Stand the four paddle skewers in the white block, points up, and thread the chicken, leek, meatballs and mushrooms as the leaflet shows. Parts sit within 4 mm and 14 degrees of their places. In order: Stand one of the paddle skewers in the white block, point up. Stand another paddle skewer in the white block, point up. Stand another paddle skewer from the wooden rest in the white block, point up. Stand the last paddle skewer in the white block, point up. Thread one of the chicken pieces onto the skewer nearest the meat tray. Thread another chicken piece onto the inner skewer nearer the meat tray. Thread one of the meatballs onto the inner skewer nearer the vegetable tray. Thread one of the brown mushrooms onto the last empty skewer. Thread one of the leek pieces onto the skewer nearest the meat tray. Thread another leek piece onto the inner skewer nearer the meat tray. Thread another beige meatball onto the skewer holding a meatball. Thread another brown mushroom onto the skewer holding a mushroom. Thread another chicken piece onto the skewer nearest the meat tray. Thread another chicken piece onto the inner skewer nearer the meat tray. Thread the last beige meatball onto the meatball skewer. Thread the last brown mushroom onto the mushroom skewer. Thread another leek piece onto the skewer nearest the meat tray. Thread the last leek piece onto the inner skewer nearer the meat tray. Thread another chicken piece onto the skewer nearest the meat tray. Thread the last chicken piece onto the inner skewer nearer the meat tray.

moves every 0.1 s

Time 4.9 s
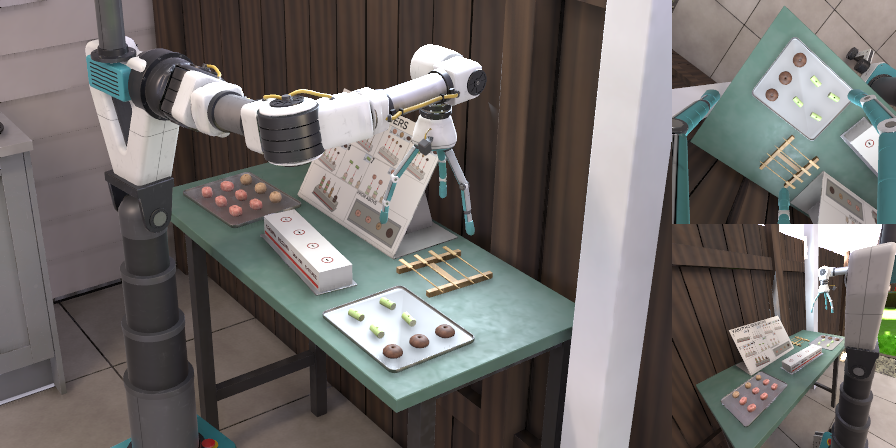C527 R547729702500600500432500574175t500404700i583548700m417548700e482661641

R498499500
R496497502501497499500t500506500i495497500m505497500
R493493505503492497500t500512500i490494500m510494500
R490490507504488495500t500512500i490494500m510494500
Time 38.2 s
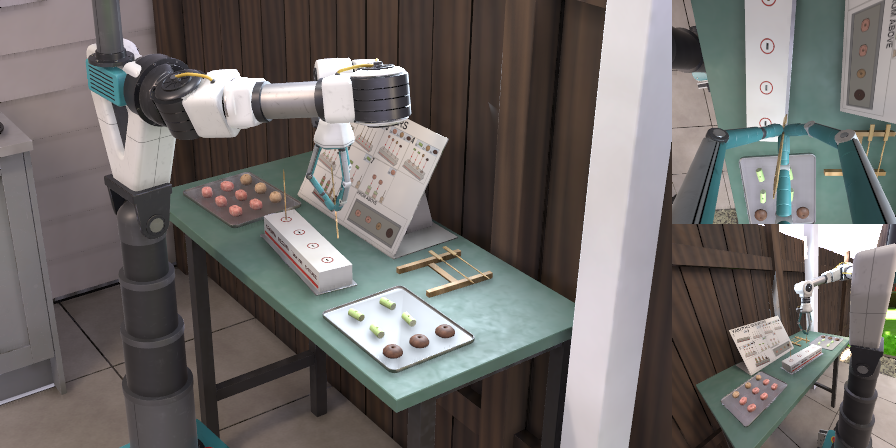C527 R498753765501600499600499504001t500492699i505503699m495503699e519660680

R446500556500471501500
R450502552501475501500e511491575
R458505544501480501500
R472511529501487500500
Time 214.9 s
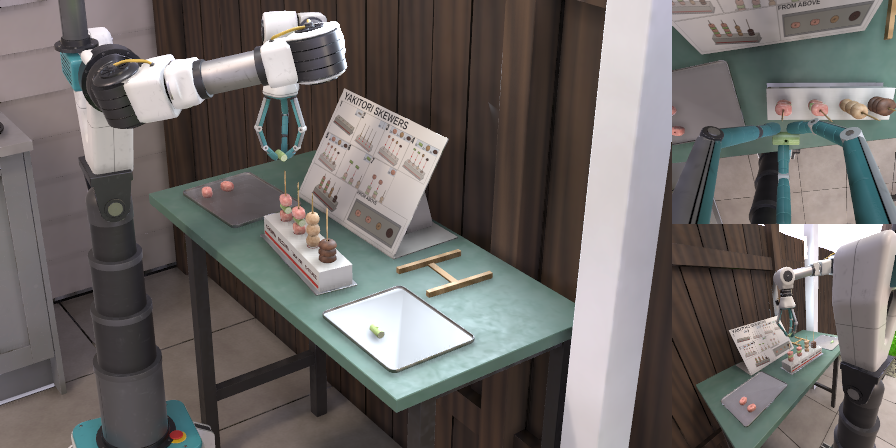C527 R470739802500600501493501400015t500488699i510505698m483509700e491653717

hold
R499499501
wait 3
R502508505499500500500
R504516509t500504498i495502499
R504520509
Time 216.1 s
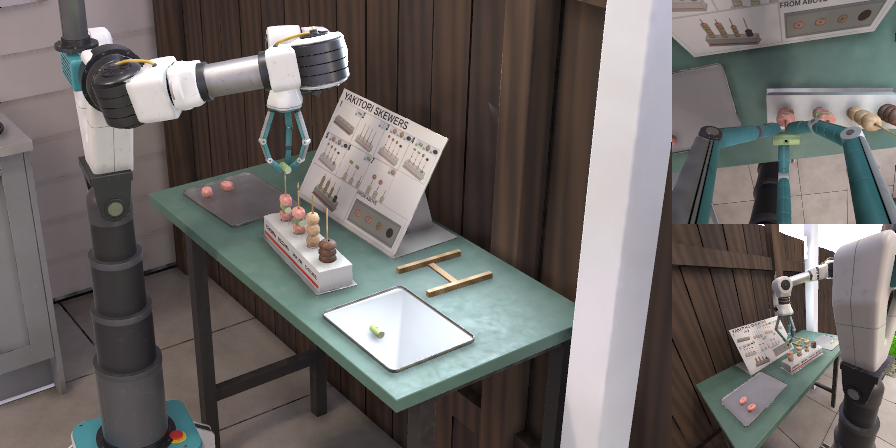C527 R472749804500600500493500400015t500488698i510504697m483510700e492658721

R498541500i496501500e504520502
R498537500e503517503
R498526500
R498513500
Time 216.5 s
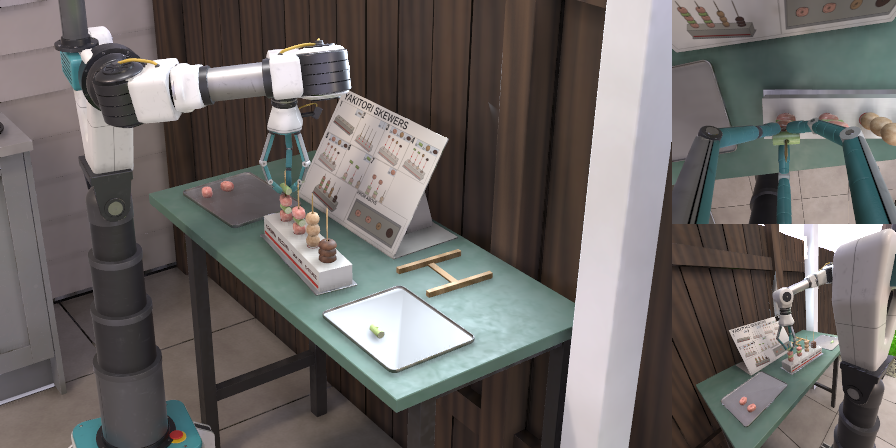C527 R472762804500600500493500400015t500488698i511504698m484510700e494664723

R499505500i495501498m509493497
hold
hold
hold
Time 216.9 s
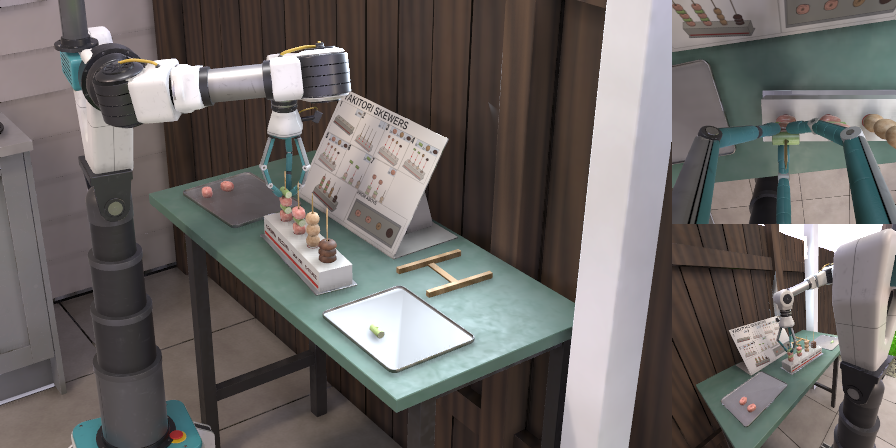C527 R472764804500600500493500400015t500488698i510504697m483509700e494665723

Rt500502500i498501500m505497499
Rt500501500i500500501m501500500
Rt500499500i501501500m499500500
Rt500498500i501501500m499500500
Rt500497500i502502500m499501500
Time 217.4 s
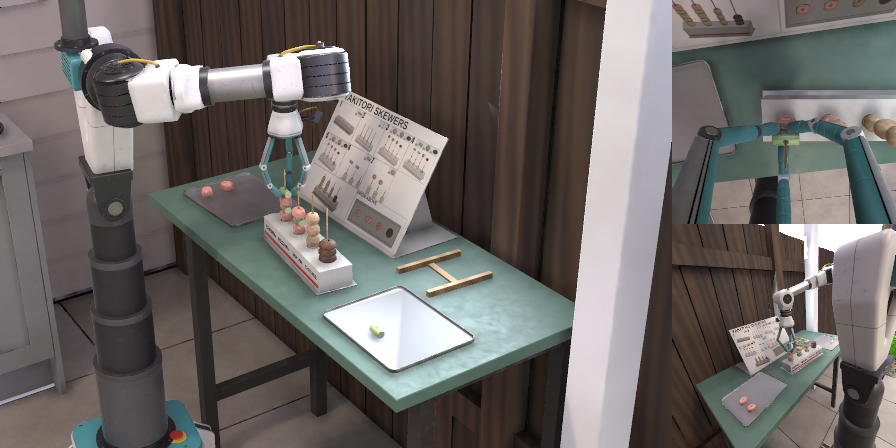C527 R472764804500600500493500400018t500487698i511505698m481510700e494665723

Rt500497500i503502500m498501500
Rt500496500i504502500m497502500
Rt500496500i504503500m499501499
Rt500496501i504504501m501500499
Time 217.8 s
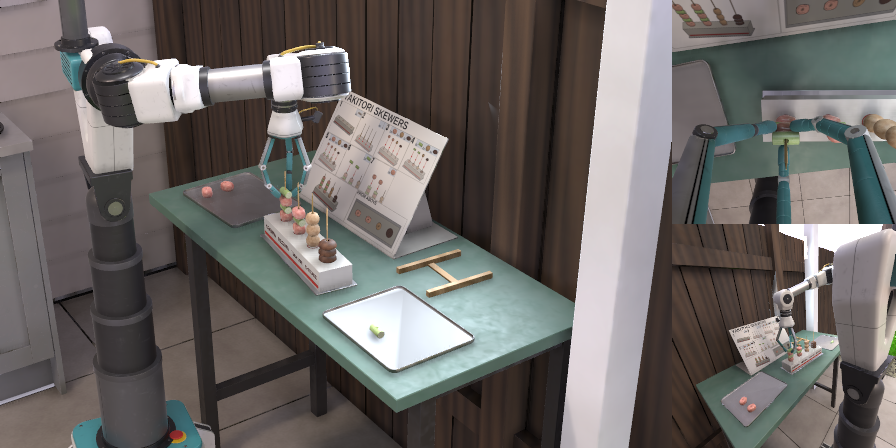C527 R472764804500600500493500400027t500482698i516507698m479512700e494665723

Rt500497501i503503501
R498489501t500497501
R499472501i502501501
R500452499
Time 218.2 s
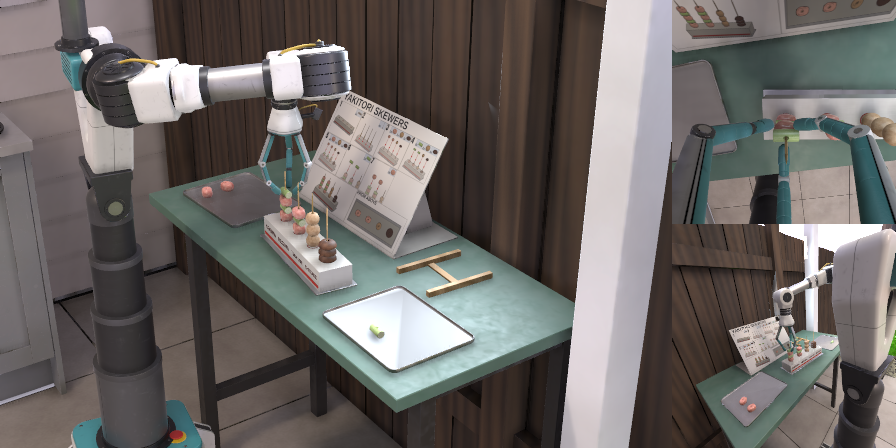C527 R472760804500600500493500400031t500478699i519510699m480511700e493663722

R501438496
R507443482t500499500i501501500
R517462462e489487449
R525483443e485499434
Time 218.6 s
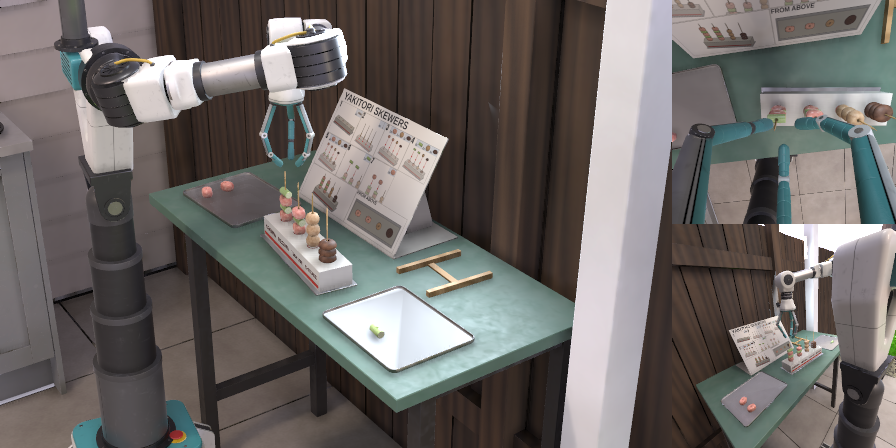C527 R475741798501600500493500400033t500477699i520511700m480511700e491655712

R529494434e480506427
R530497432e476512429
R530498433e471513430
R530497434
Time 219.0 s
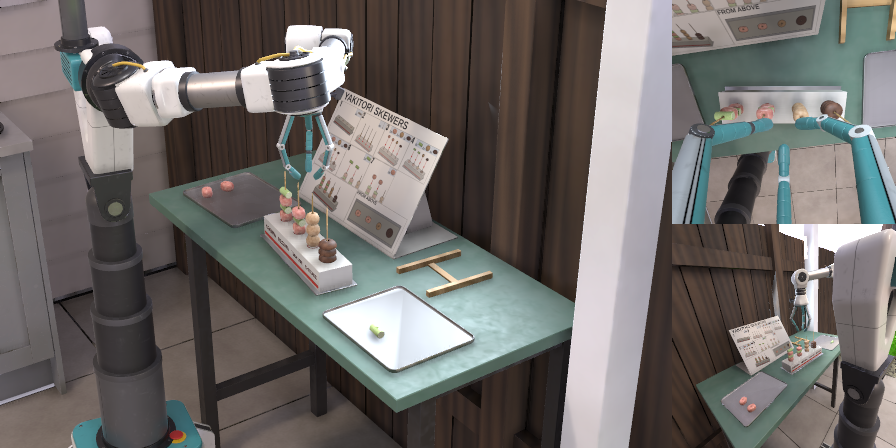C527 R486740774500600501493501400033t500477699i520511700m480511700e482658686

R530497434
R530498434
R530500434
R529507435e464517458
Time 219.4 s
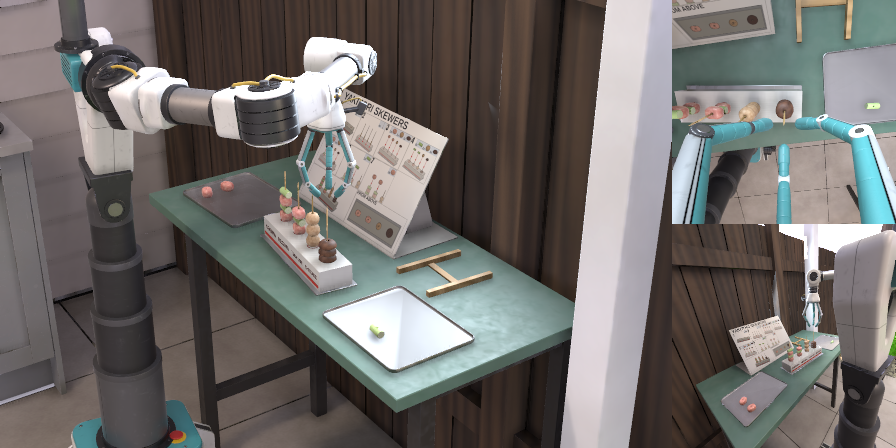C527 R496740753500600501493501400033t500477699i520511700m480511700e470664665

R528518438e467518465
R527530442499500500500e470519470
R524540446e475517478
R522546449e478516481
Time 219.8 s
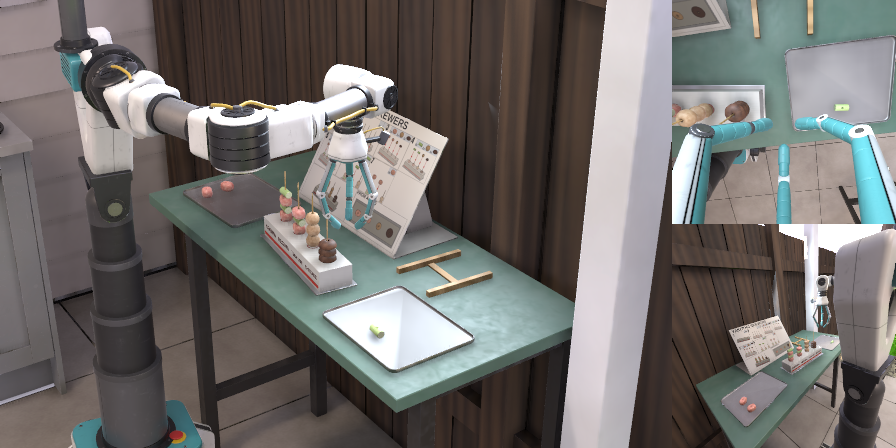C527 R508749728499600500493500400033t500477699i520511700m480511700e459671654

R522549451
R521549451
R522550451
R520547454
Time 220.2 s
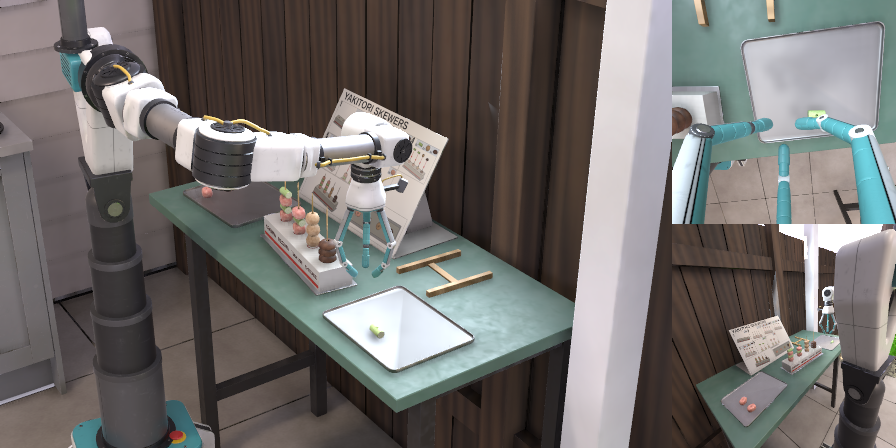C527 R516767710499600500493500400033t500477699i520511700m480511700e453675650

R518542459499499499500
R513530469
R507516483
hold
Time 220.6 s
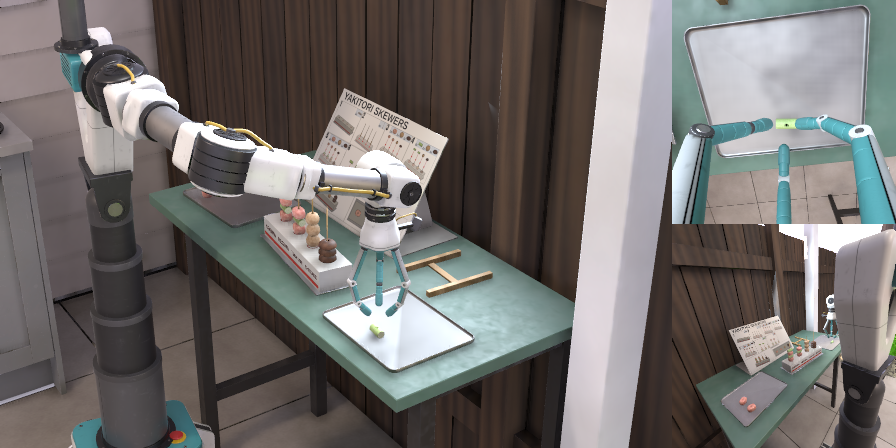C527 R522780697499600500494500400033t500477699i520511700m480511700e453678649

hold
hold
hold
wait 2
R499497501
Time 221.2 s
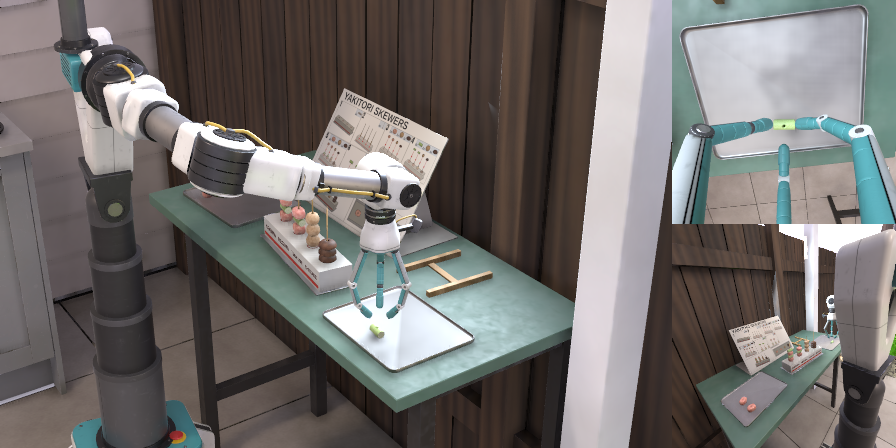C527 R522780697500600499494499400033t500477699i520511700m480511700e453678649

hold
hold
hold
R498513501
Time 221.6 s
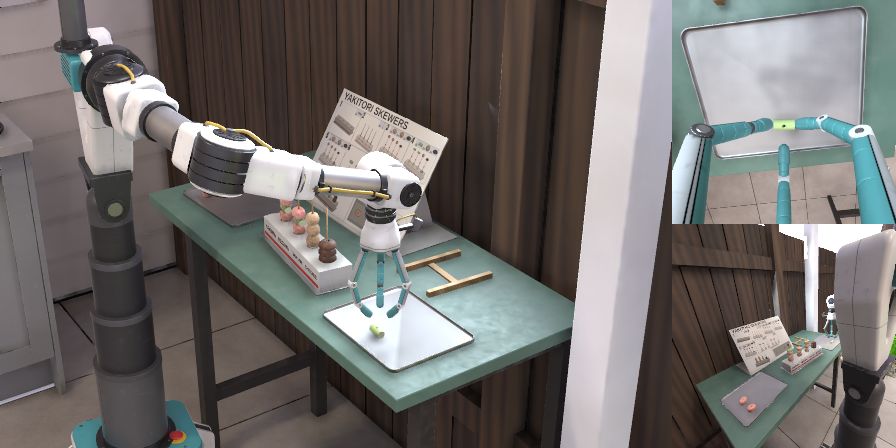C527 R522780697500600499494499400033t500477699i520511700m480511700e453678649

R497526501501499500500
R497532501
R498527501
R499516501
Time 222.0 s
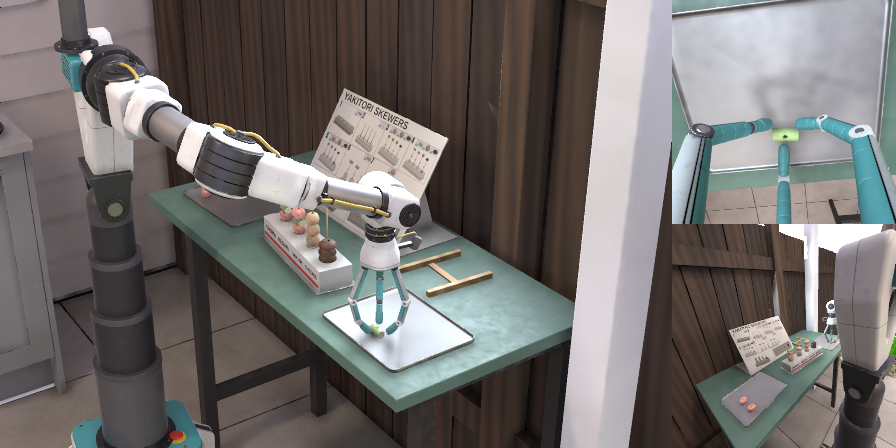C527 R522791697499600500495500400033t500477699i520511700m480511700e455679651

hold
hold
Rt500503500i498499500m502499500
Rt500505500i496497500m504497500
Rt500505500
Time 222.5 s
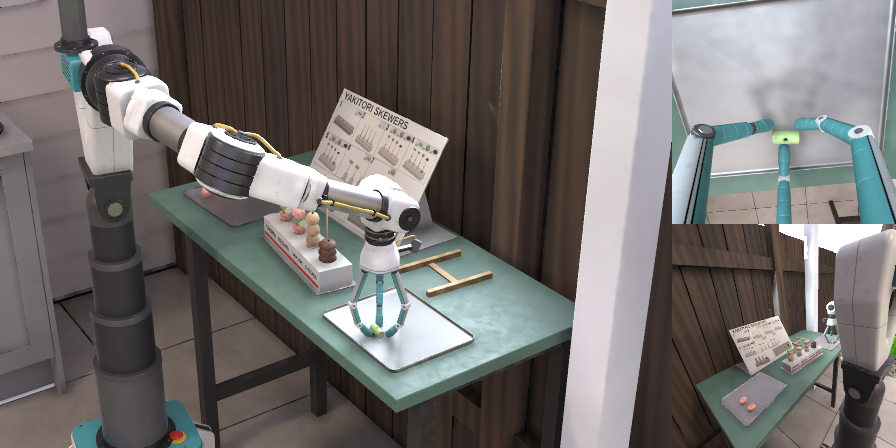C527 R522792698500600500495500400031t500479699i519511699m481511699e456679652

Rt500505500i496498500m504497500
Rt500505500i496498500m504498500
Rt500500499i496498500m501500500
Rt500499500i496498500
